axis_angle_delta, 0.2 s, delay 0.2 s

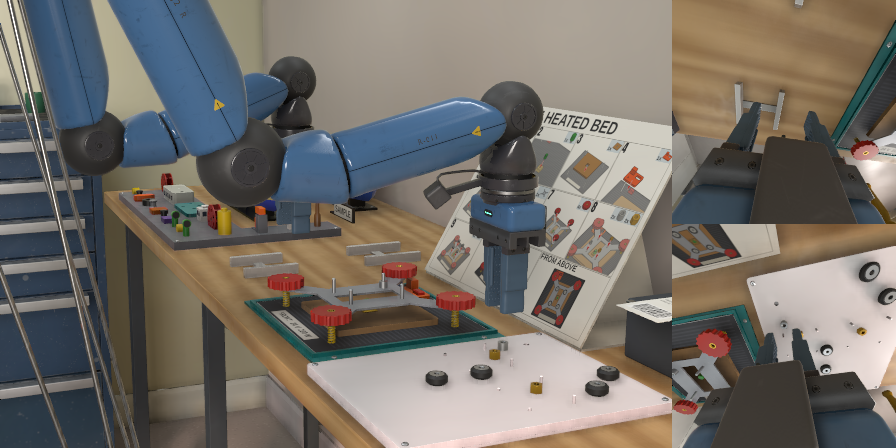R 541 -262 64, 0 0 -100, -1 -100 0, 25. L 447 226 75, 0 1 -100, -1 -100 -1, 64. Base. Camera -97 -1289 405, 37 91 -20, 93 -38 0

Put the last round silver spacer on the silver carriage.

right position: 0.1 0.1 -3.4
left position: 0.0 0.0 0.0
base: 0.0 0.0 0.0
